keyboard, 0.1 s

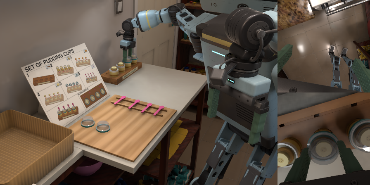R -57 605 1770, -4 100 4, 48 -2 88, 50. L 209 335 557, 0 100 0, -51 0 86, 110. Base. Camera 1560, 1 43 90, 100 -2 0

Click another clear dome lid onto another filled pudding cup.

R> f1 l1 x5
